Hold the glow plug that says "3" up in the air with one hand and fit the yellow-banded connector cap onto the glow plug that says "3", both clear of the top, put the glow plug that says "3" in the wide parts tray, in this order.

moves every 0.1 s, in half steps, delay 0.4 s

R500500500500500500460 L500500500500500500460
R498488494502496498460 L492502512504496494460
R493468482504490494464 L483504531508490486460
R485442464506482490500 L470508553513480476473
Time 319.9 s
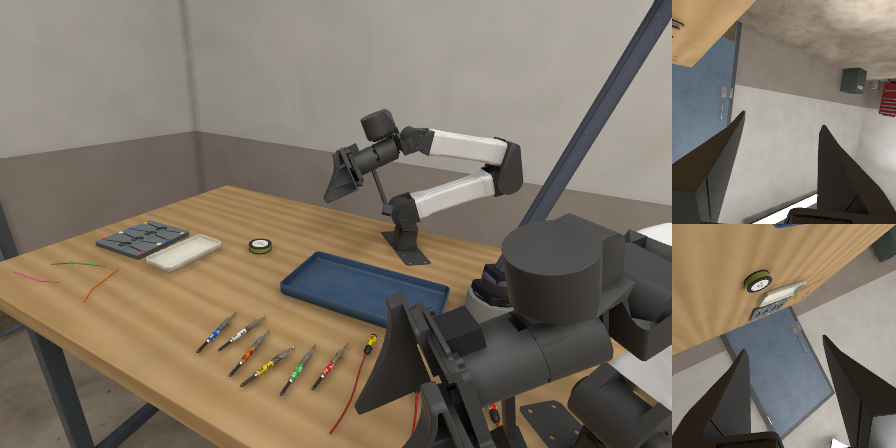C523 R495573451415549480507472404075 L509573300410543488512499401075

R476424449508474486500 L460512573519472467500
R468416433512468484500 L453514587523468461500
R466420425514468484500 L453514593523466457500
R463432415516468484500 L451518596523466457500
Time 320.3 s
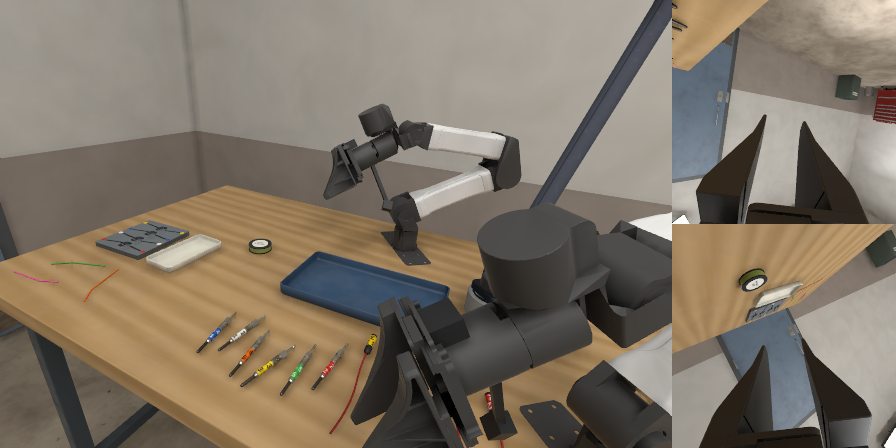C523 R494570448417551477510473404035 L507574304413548486516501401033

R463444409516466486500 L451522598523466457500
R467454401516466486500 L451526598523466457500
R477460397516466488500 L453528595523466457500
R483470392516466488500 L455534591525466457500
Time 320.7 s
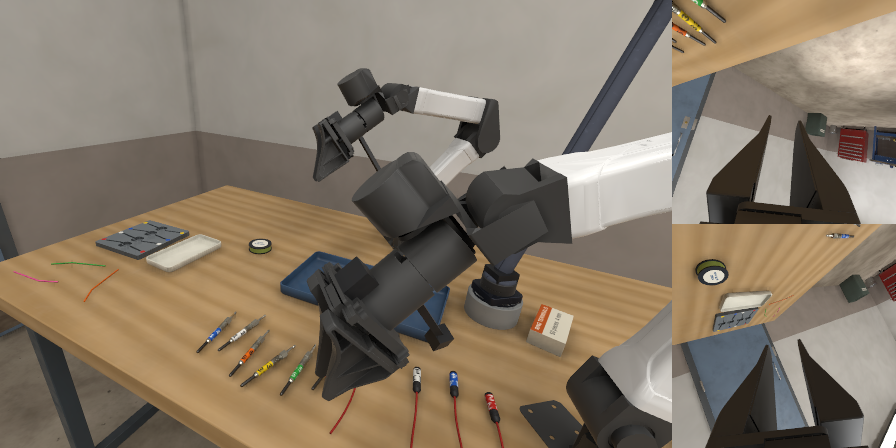C523 R489554436429560465527477406028 L498576320431570479536508407026

R487480390518468489500 L455540589525468457500
R493492394518470489500 L456544583523470459500
R499498406516474492500 L462544569519474463500
R502504424512478494500 L472540555515478472500
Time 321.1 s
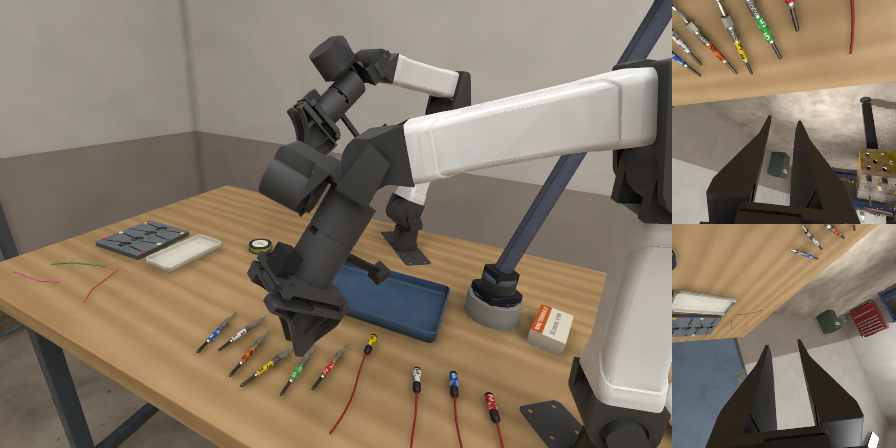C523 R483545417443570456545482413028 L489580338457588479558509419026

R502506442508484496500 L479532541511484480500
R503506464506490498500 L489520524508490488500
R502504484 L494510512
hold
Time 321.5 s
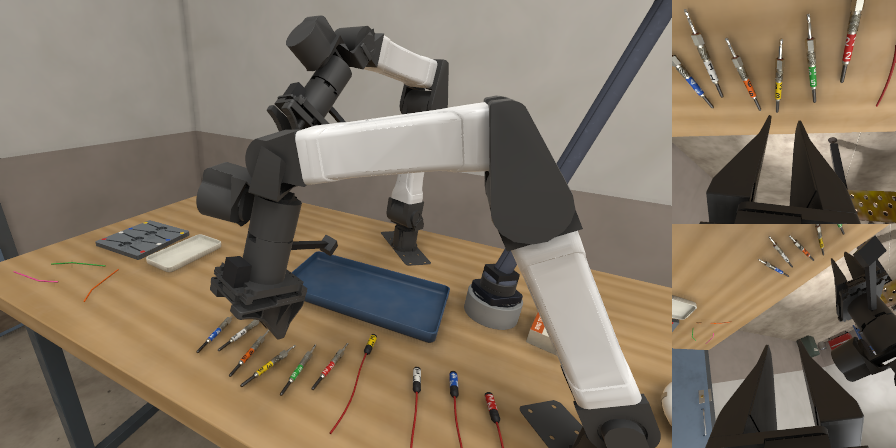C523 R482543398456577454560487421028 L481587352483598486573503431026

L500502502500498498500
hold
hold
L502504502
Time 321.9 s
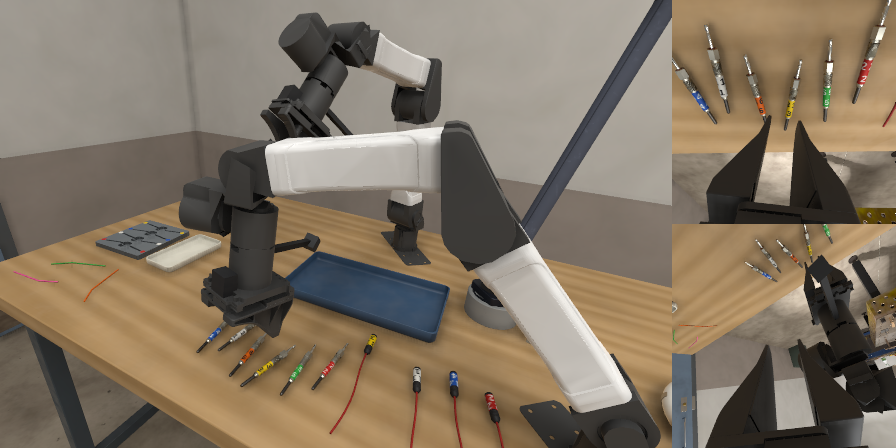C523 R482544392460579454564488424028 L479591356490599490576501436026

L504512500
L508520496500498498500
L510530494500496498500
L508538494500494500500
L506544494500494500500
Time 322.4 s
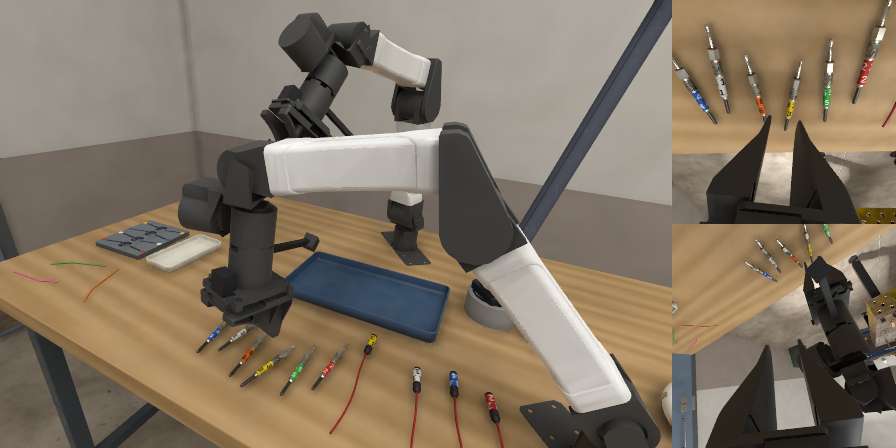C523 R482544392460579453564488424028 L479591357491599489577500436026

L502544494
L500538496
L498532498
L498522498
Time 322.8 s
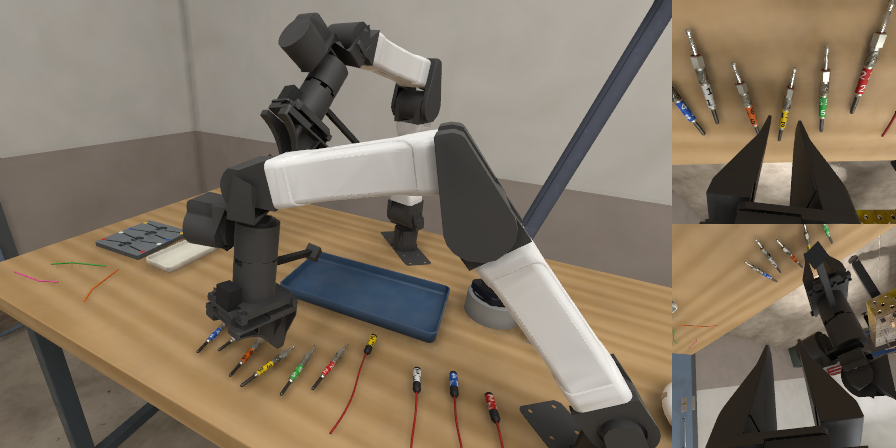C523 R482544392460579453564488424028 L480596355493599489578499437026

L498516498
L500510500
hold
hold
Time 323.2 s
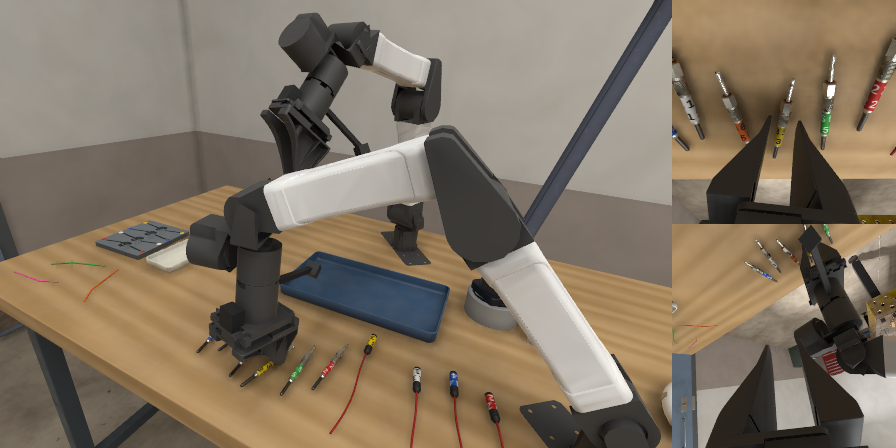C523 R482544392460579453564488424028 L481603355493599489579499438026

L500506500500498500474
hold
hold
hold
hold
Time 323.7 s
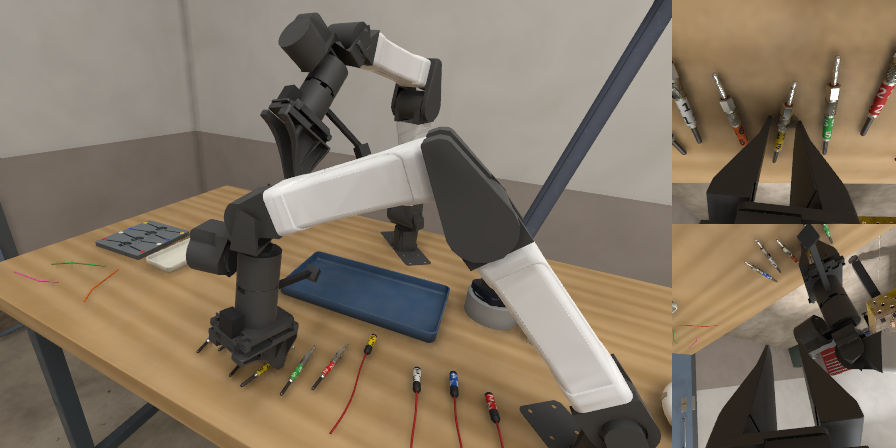C523 R482544392460579453564488424028 L481605355492599489579499438026

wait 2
R500504500 L500502498
R510516494508494498500 L502482498
R524532483514488496500 L502456500500500498500
R543550469522482491500 L490428504508500500500
R559562458528476489500 L476416509518500503500
R567572452530474487500 L452434511534504509500
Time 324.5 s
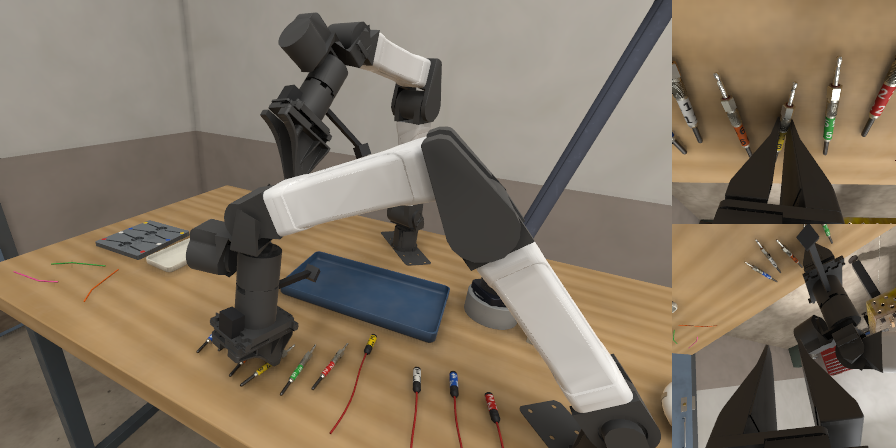C523 R482544392460579454564488424028 L480605355492599489579500439008

R567574454530472487500 L434464510548506513500
R567578454530472487500 L424482504555508516500
R565578458530474487500 L424488498555510522500
R563576460530476487500 L428484490553514528500
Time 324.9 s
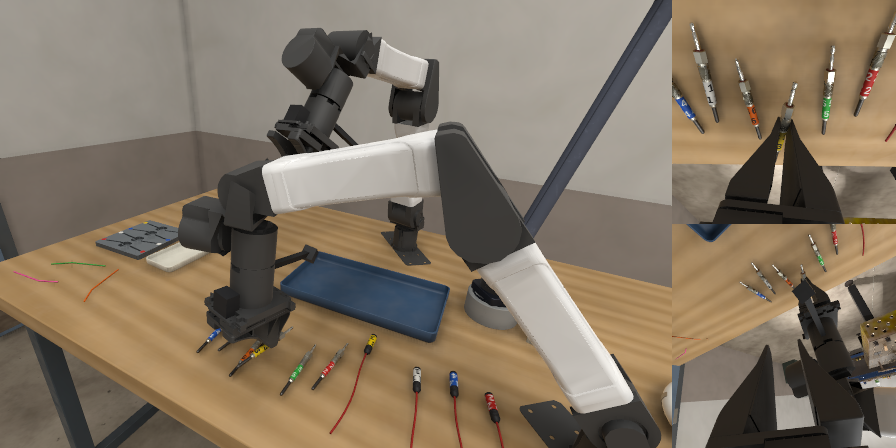C523 R489552387469586459571493430028 L479594355492599494579503439008

R561574462528476489500 L434478486551514531500
R559576462526476489500 L443474484549516533500
R555578464526476489500 L453472483547516535500
R549574467524480489500 L465472481541516535500
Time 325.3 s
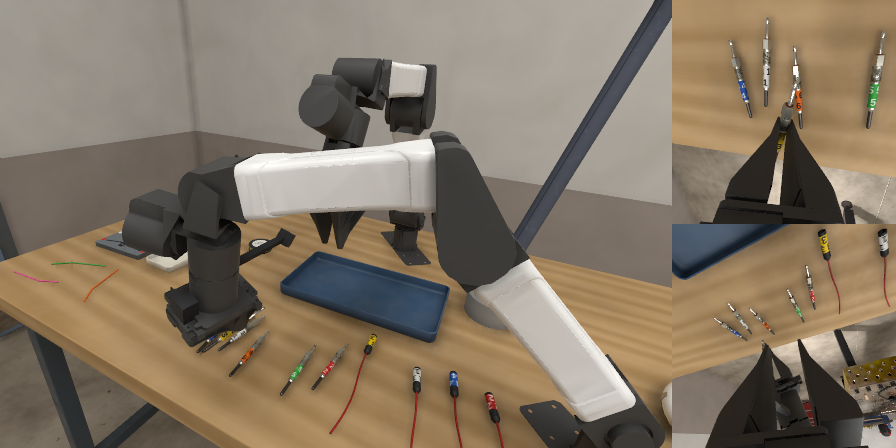C523 R501566378483594472582498443028 L466589357483595526575530441008

R543564469520482491500 L475474481533514531500
R533550475514486494500 L485476482525512525500
R526536483510490496500 L492480486517510520500
R516520492 L496486492
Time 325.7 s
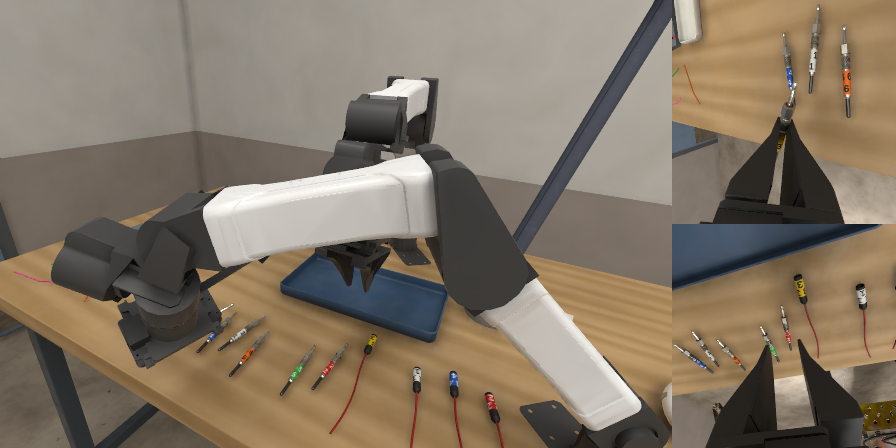C523 R512580370493599486590500456028 L455584354469577556560561449008

L498490498504504508500
hold
hold
R498514502502498496500
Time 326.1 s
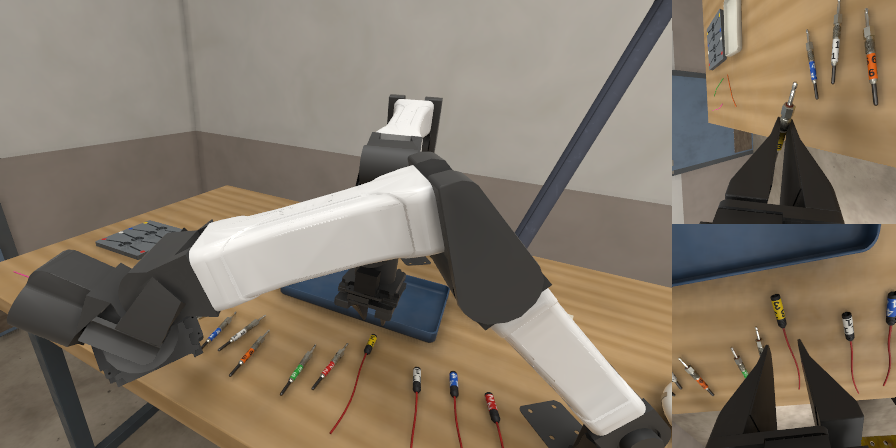C523 R518589365498600496593501464028 L451581350463561570546578457008

R496528506504498496500
R492544508506498494500
R490554508
R492556504
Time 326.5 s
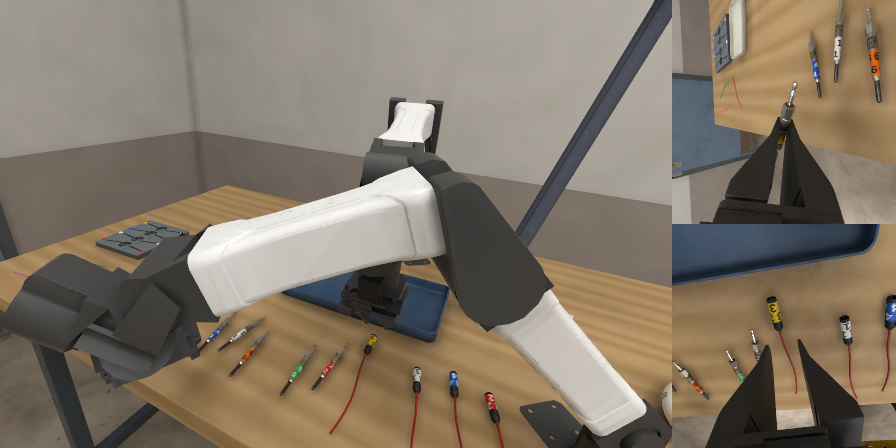C523 R519590365498600497593501464028 L451581350462559571544579457008

R498550500502498498500
R500536498
R500524500
R502514500
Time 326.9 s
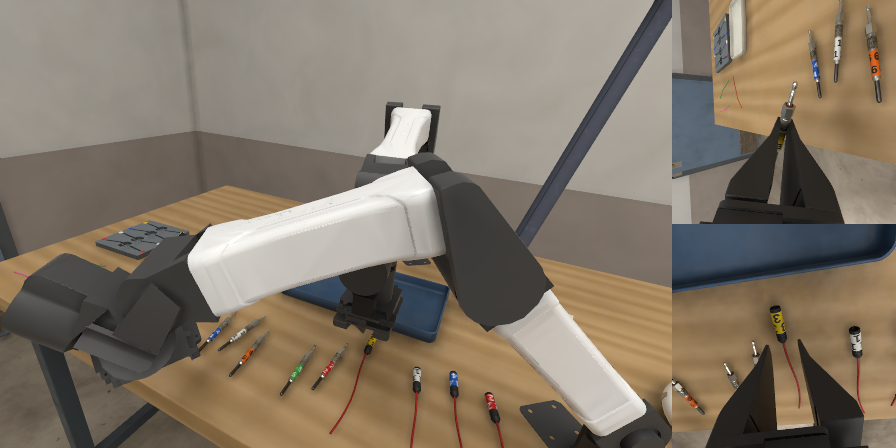C523 R518597366501600499594499465028 L451581350462559571544579457008

R502508500
hold
hold
R500504500500500498472
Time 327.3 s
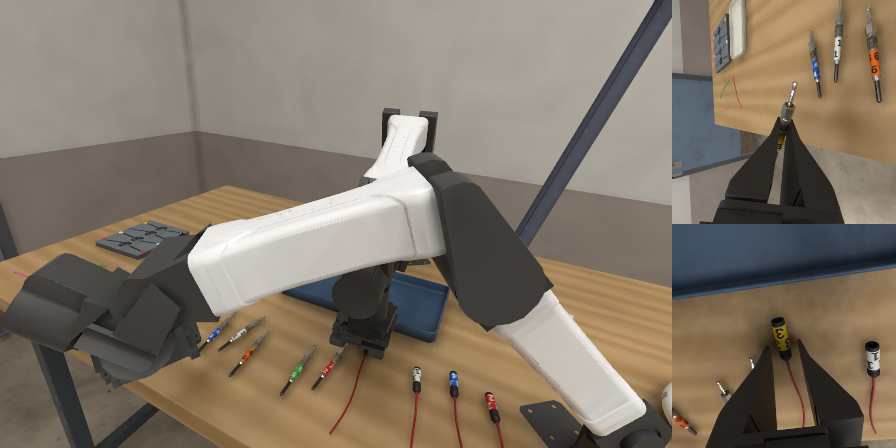C523 R517604366501600500594499465028 L451581350462559571544579457008

hold
hold
hold
hold
hold
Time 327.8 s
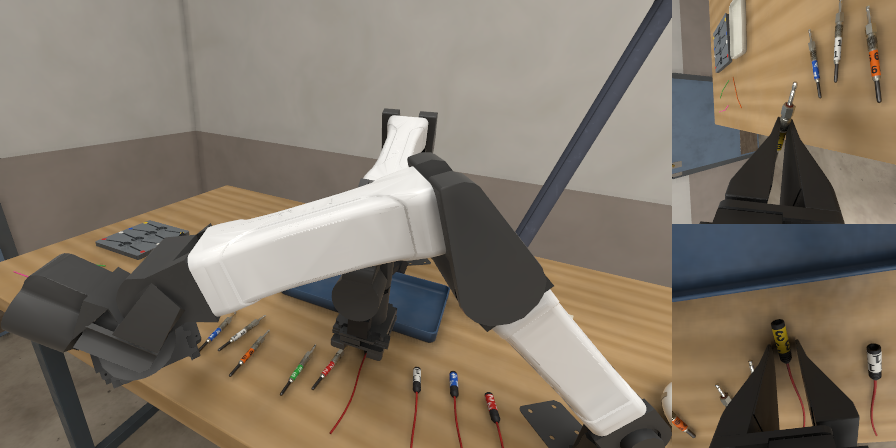C523 R517604367501600500594499465013 L451581350462559571544579457008

hold
R502500498 L502492504
R500480498498500500500 L511488522500508504500
R498450498496500500500 L523482541500514504500
R498416492486500504500 L540478563498522504500
R498390488472498509500 L556474578498528502500
R500378494462490513500 L571474586498532502500
R502380506460480517500 L579474588498534504500
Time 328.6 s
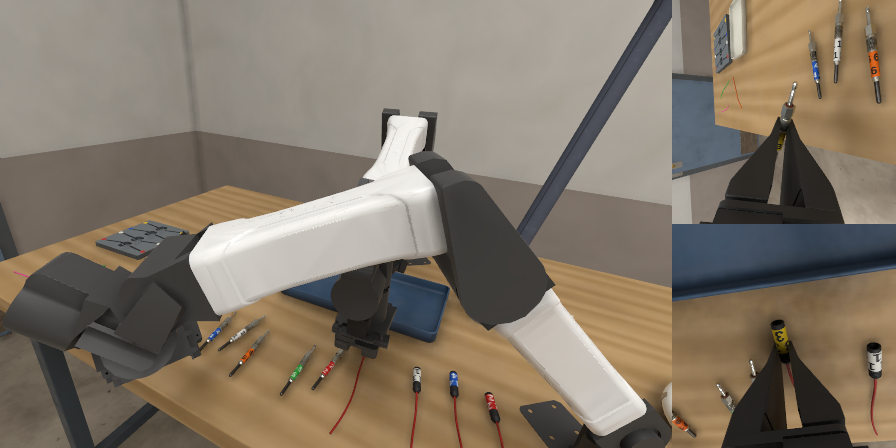C523 R517603366502600500594499465010 L452580351463559572543579457008

R507398524467466519500 L583476586496534504500
R509414536471454521500 L587476583496534504500
R511434544477448525500 L590476579498534504500
R511448548481446527500 L592476575498536504500
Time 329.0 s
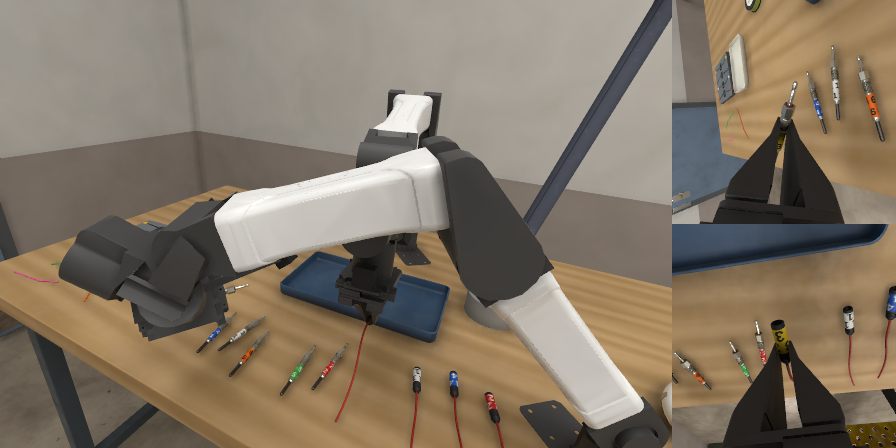C523 R517586365497599485594498467010 L461577364474560575534579449008

R515464550485444528500 L596478567498536504500
R515472550487444528500 L600480561498536504500
R515478548489444530500 L596480551498534504500
R515482544487446532500 L585482543500530504500
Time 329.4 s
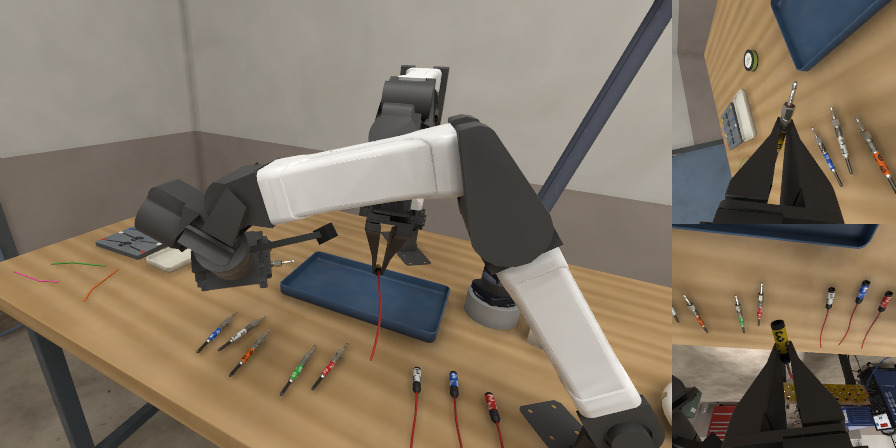C523 R518569370491593464599507492010 L476573379488562578520578441008

R515486540487446532500 L565484530500522502500
R515490536487448534500 L547488521500516502500
R517494534487448536500 L526492511
R517498532487450536500 L512494504502504500500
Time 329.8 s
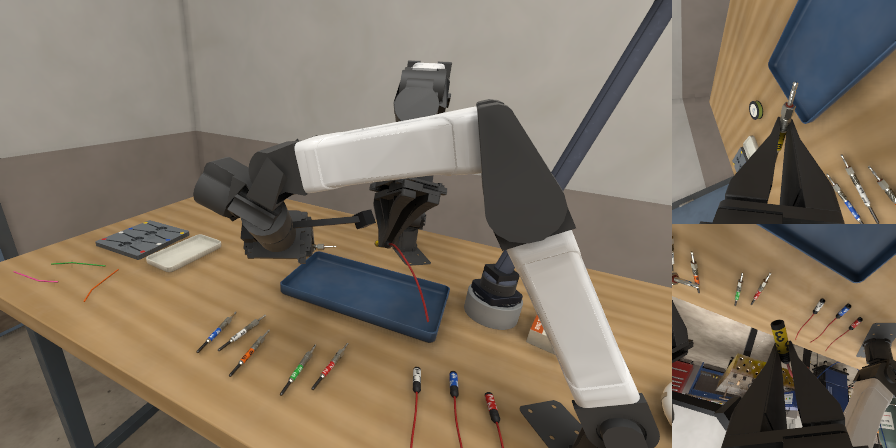C523 R521563379490587453593525526010 L494570390504563577504577437008

R519500527487450538500
R519502521487452538500 L504496502
R516506514487458536500
R508510508489464532500
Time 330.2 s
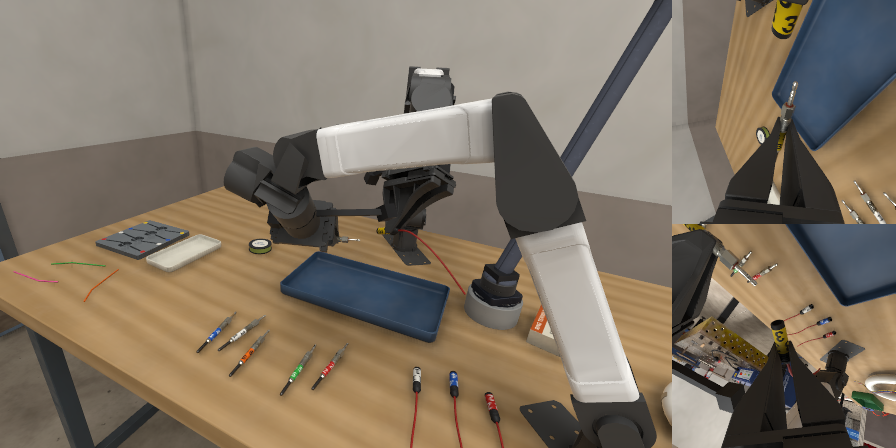C523 R524561386490581442572546552010 L503568395512564576496577436008

R494516498491474524500
R482520493494482516500
R478520489496490510500
R480516489
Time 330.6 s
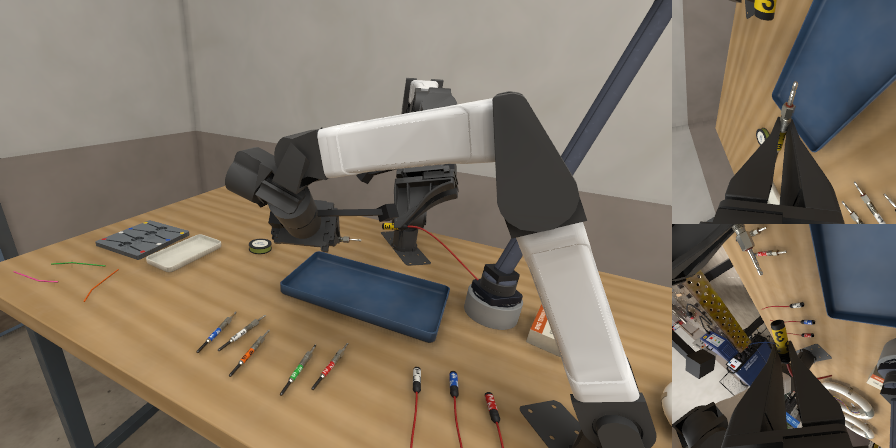C523 R528562391491574433541564565010 L503568395512564576496577436008

R486510490
R494504494498500500500
hold
hold
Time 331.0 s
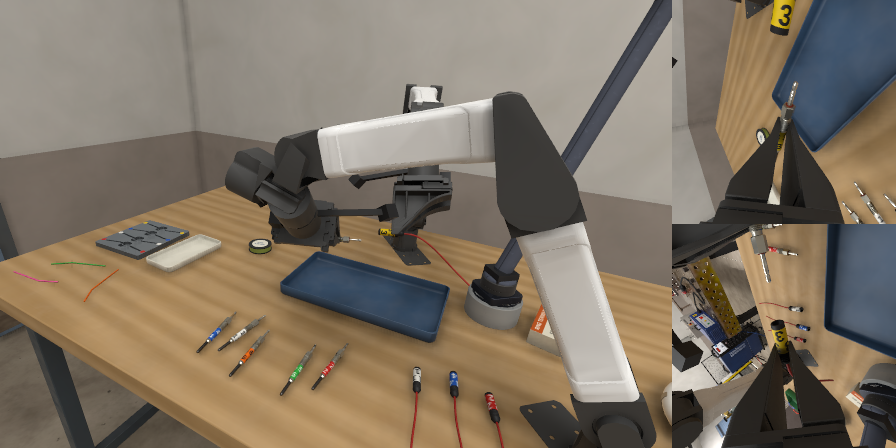C523 R526566390492570429524570567010 L503568395512564576496577436008

hold
R500500494498500496500
R496502492498500494500
R492504490496502490500
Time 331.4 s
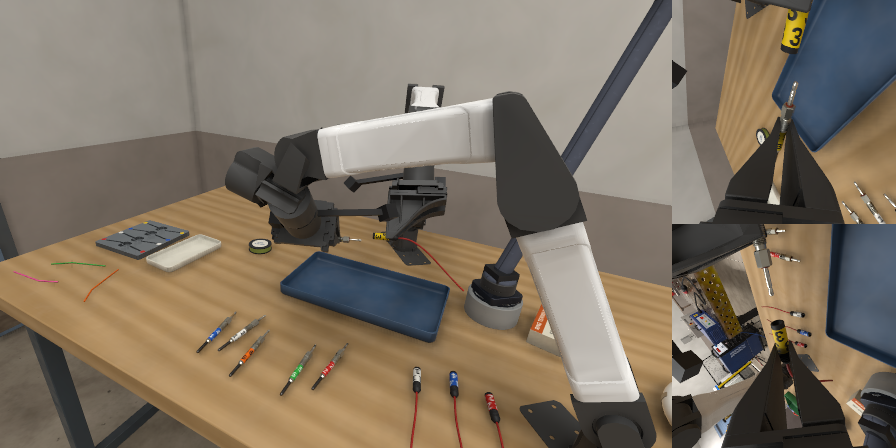C523 R524567389491570429524571567010 L503568395512564576496577436008

R488502488496504490500
R488502490496504490500
R488500494496502492500
R490500496
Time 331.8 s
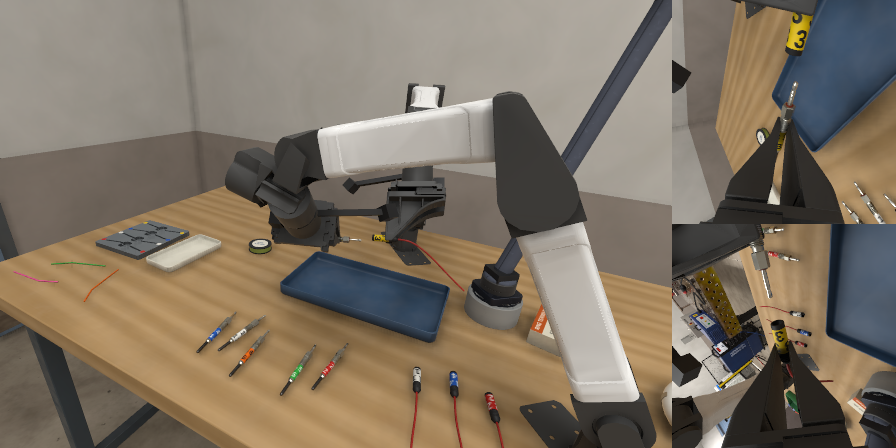C523 R524568389493570429526570567010 L503568395512564576496577436008

R492498496
R494500498
R494498498
hold
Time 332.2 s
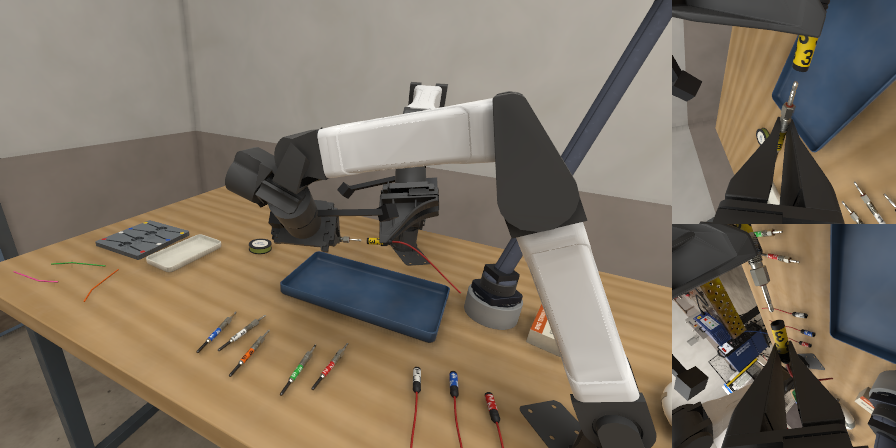C523 R521569388495569428531570565010 L503568395512564576496577436008

hold
hold
R498500498500500500500
R496500498
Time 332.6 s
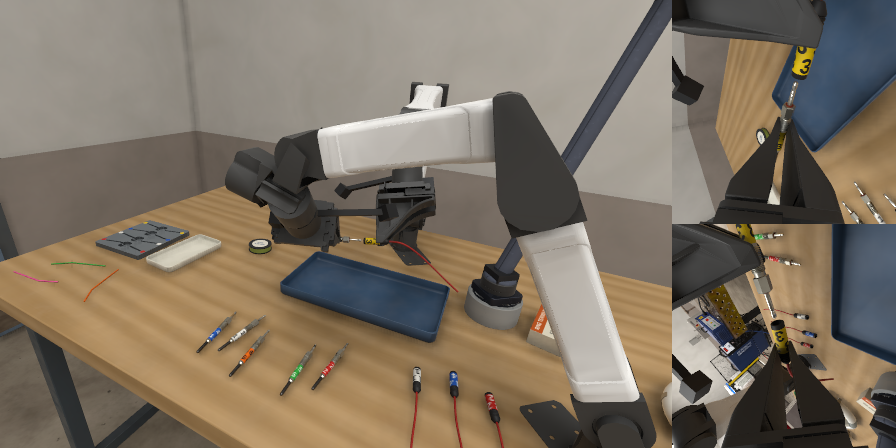C523 R520569388495569428532570564010 L503568395512564576496577436008

R494500498500500502500
R492498500
R490498500
R490500500
R490500500
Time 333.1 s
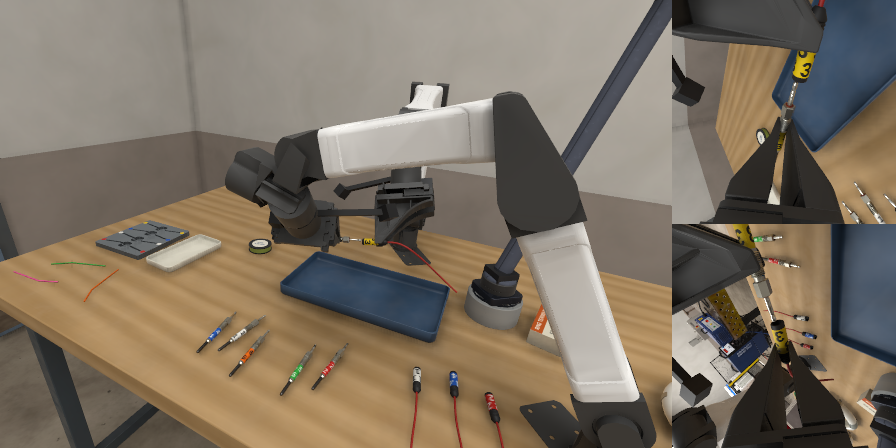C523 R519569388495569428532569564010 L503568395512564576496577436008

R492500500
hold
R498498498
hold
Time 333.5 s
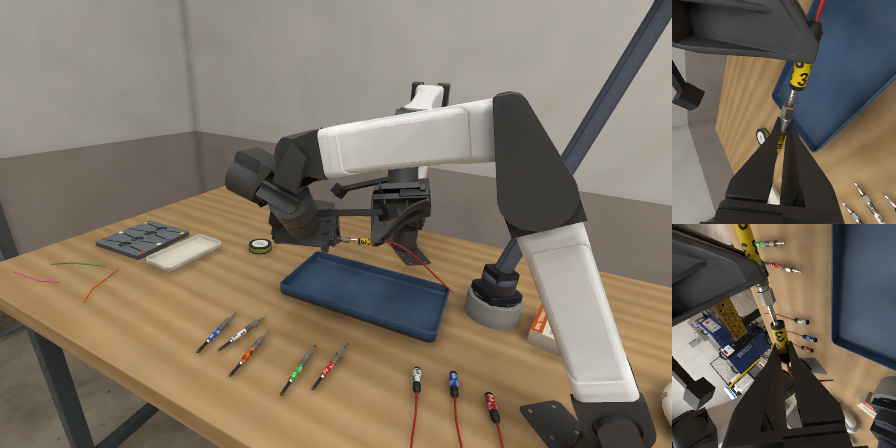C523 R518569389494569428532569565010 L503568395512564576496577436008

hold
hold
hold
R492498502500502500500 L508494502502502498500
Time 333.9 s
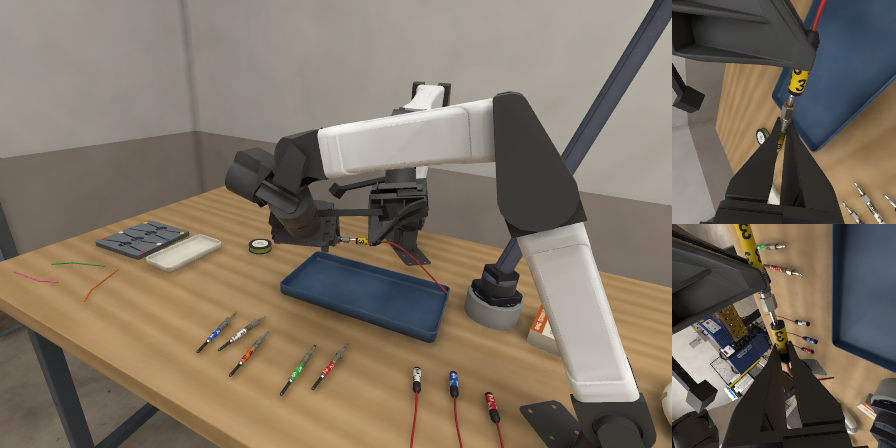C523 R517569389494569428532569565010 L503568395512564576496577436008

R480500507502506502500 L516492502502502494500
R468500513504510506500 L528490501502504486500
R457500521506516512500 L544486501501504476500
R441502530511524520500 L560480498501506466500
R427502538513530526500 L576474498501506456500
R413502549517536532500 L594466495500506446500
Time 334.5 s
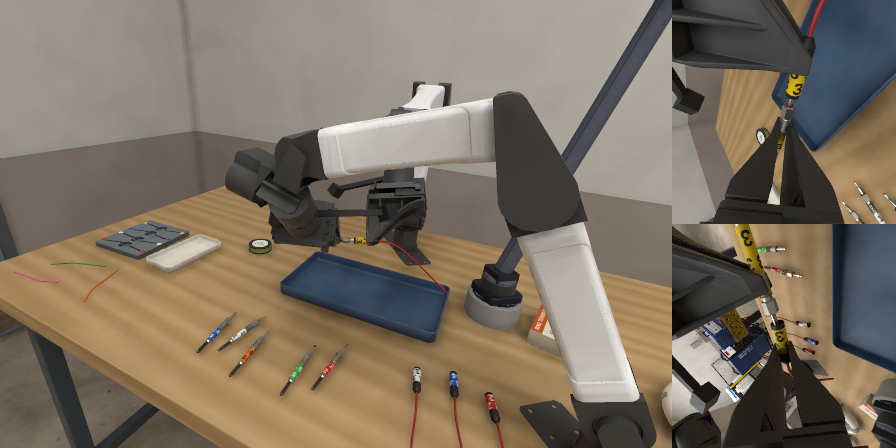C523 R516569389494569428533569564010 L504568395512564576496577436008

R400502557519544535500 L612458491500508436500
R390498565523550541500 L626448488500508428500
R382492574525554545500 L634442486498508420500
R378492576525558547500 L640438486500508416500
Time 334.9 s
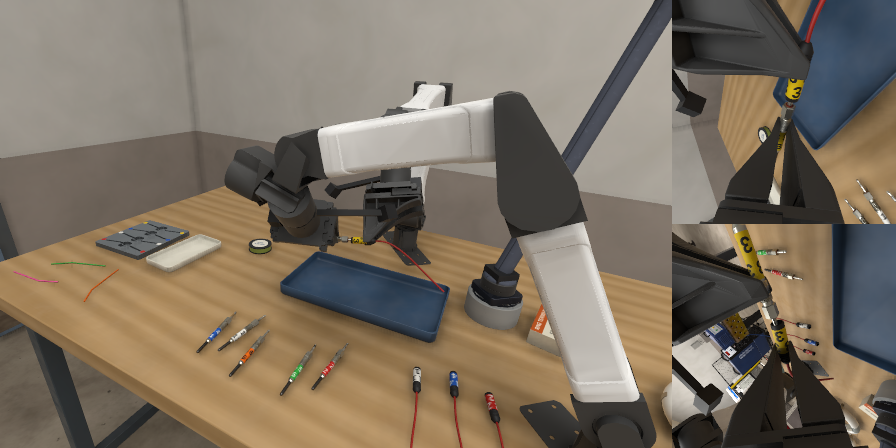C523 R514569390492569428533570564010 L504568395513564576495577436008

R378492578527558547500 L644436484499508412500
R380492578527558547500
L646436484
hold
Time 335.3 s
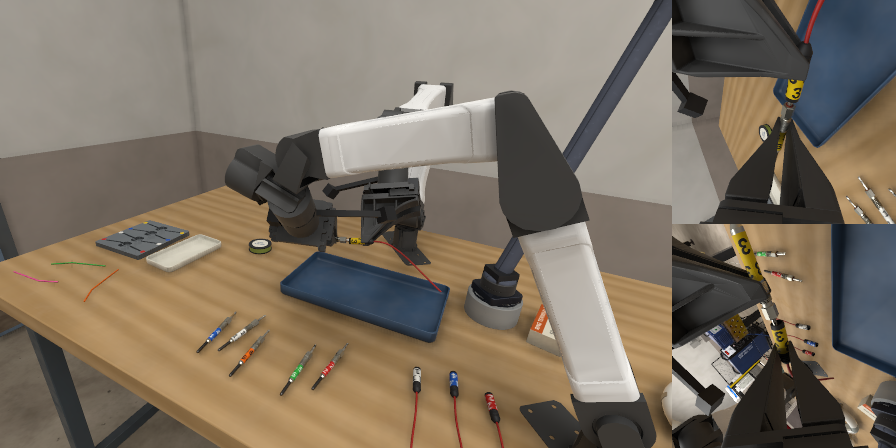C523 R512570390492569428534570563010 L504568395512564576494577436008

hold
R376488584528562551500 L652434483499510406500
R371486588530564553500 L656430483499510404500
R367486590532566555500 L660428483499510400500
R363488592532568555500 L666428481499508398500
R363488594532570555500 L666426481
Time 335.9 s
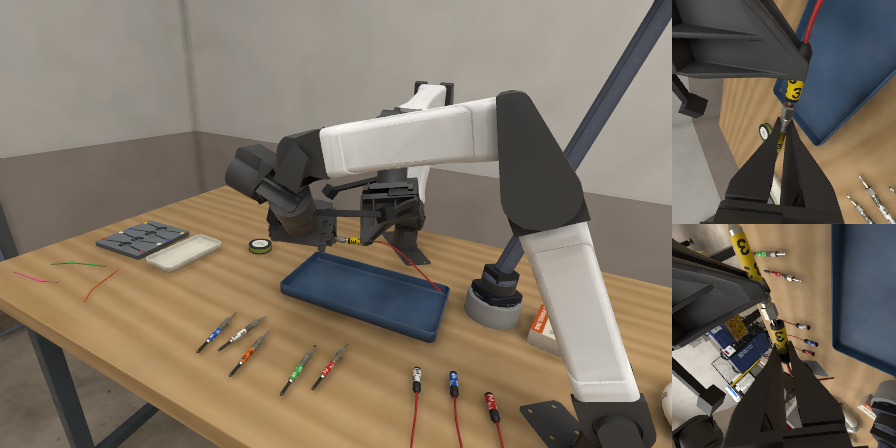C523 R512570390492569428534570563010 L504568395511564576494577436008

L666426481499510396500
hold
R500500500500500500500 L500500500500500500500
hold
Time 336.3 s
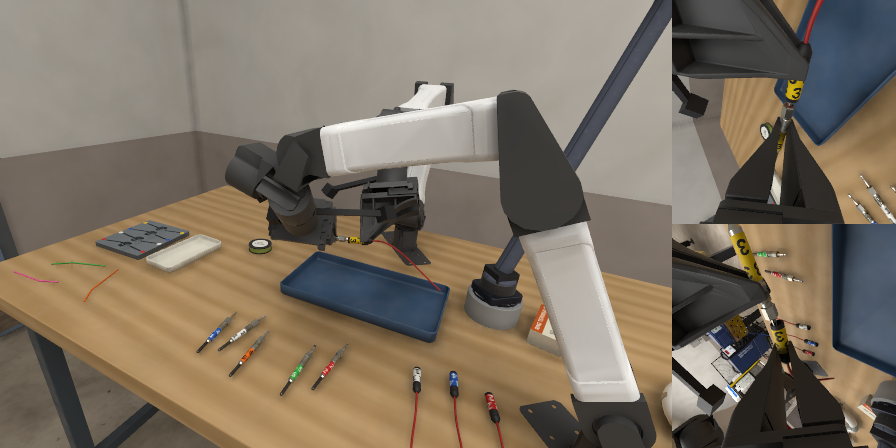C523 R511570391492569428534570563010 L504568396511564576493577436008

hold
hold
hold
R488496498500504510500
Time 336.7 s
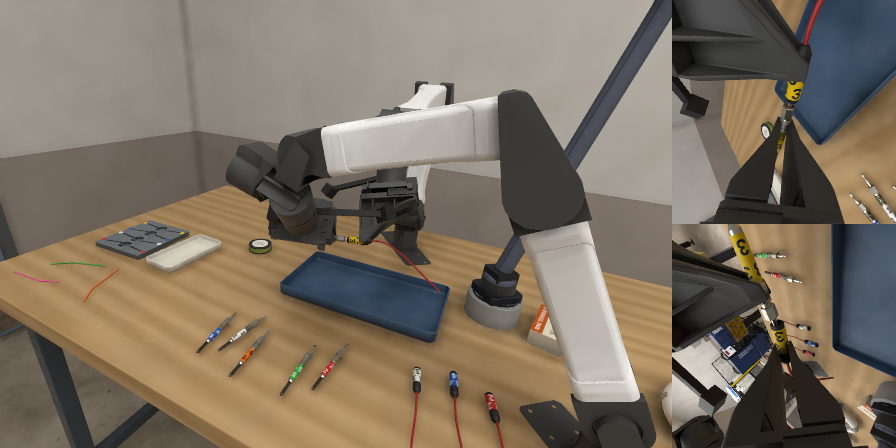C523 R512570391493569428534569563010 L503568396510564576492577436008

R488496496502504514500
R488496496503502518500
R486496498503502518500
R484496498503502518500 L518494499502502490500
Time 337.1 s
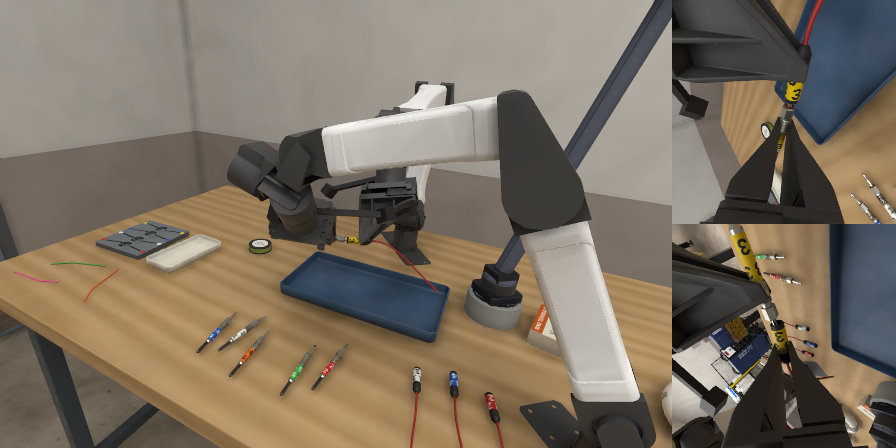C523 R513570391495569428534569564010 L502568396507564576491577436008

R478494501503504518500 L522494499502502488500
R468492507503510518500 L534492499501504482500
R454488511503516520500 L546490499499504474500
R441486518505522526500 L562488496499506466500
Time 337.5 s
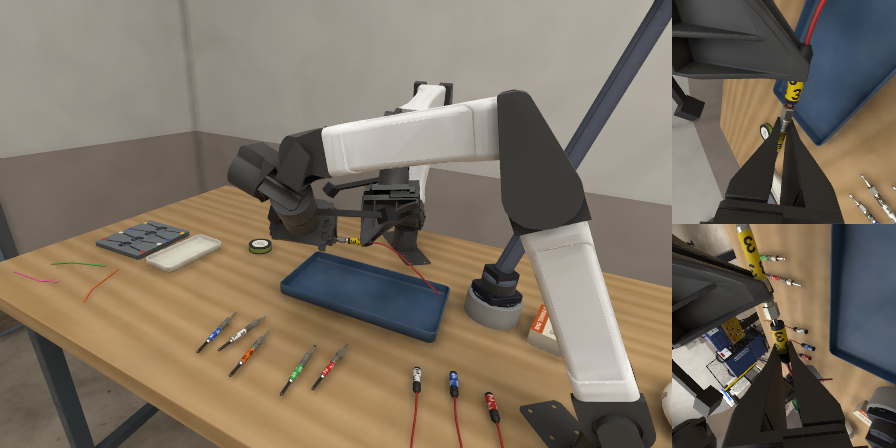C523 R513570390492570430529569566010 L502568396508565576491576436008

R429484526507528530500 L576484494499508458500
R421482530507532534500 L588480491499508452500
R417480534509536536500 L596478491498508446500
R417480534509536536500 L596476489
